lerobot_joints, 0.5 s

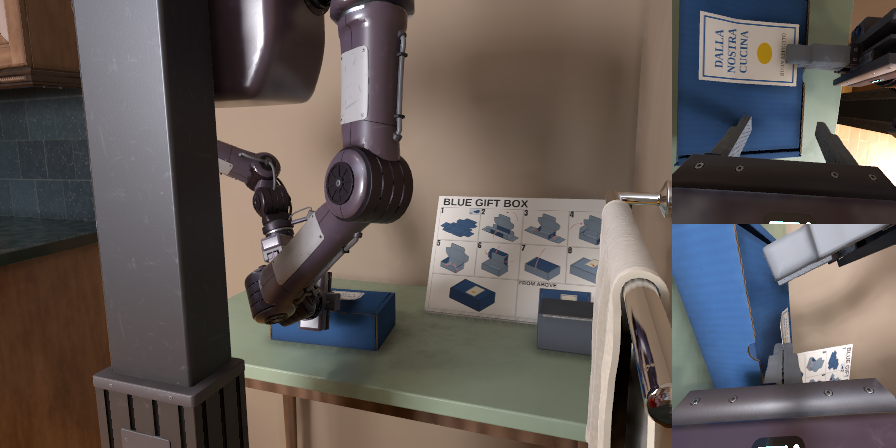R joints -14 6 -61 65 59 13 -63, 353 -26 876, 96 7 -26, 26 2 97, 0. L joints 42 32 -79 79 -63 -9 39, 357 67 882, -24 -36 -90, -96 -4 27, 82. Torso joints 945. Base. Camera -649 -485 1226, 90 40 -17, 40 -92 -3
{"right_j1.pos": -14.2, "right_j2.pos": 6.3, "right_j3.pos": -60.9, "right_j4.pos": 64.8, "right_j5.pos": 59.1, "right_j6.pos": 13.3, "right_j7.pos": -63.5, "right_grip.pos": 0, "left_j1.pos": 42.2, "left_j2.pos": 31.7, "left_j3.pos": -79.1, "left_j4.pos": 78.6, "left_j5.pos": -62.6, "left_j6.pos": -9.2, "left_j7.pos": 39.3, "left_grip.pos": 74, "t1.pos": 944.8, "forward.pos": 0.0, "left.pos": 0.0, "turn_left.pos": 0.0}

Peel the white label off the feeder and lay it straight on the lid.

{"right_j1.pos": -14.4, "right_j2.pos": 6.5, "right_j3.pos": -61.1, "right_j4.pos": 65.5, "right_j5.pos": 59.2, "right_j6.pos": 13.0, "right_j7.pos": -63.7, "right_grip.pos": 13, "left_j1.pos": 42.2, "left_j2.pos": 31.4, "left_j3.pos": -79.2, "left_j4.pos": 78.0, "left_j5.pos": -62.7, "left_j6.pos": -9.1, "left_j7.pos": 39.3, "left_grip.pos": 75, "t1.pos": 944.6, "forward.pos": -0.1, "left.pos": 0.0, "turn_left.pos": 0.0}
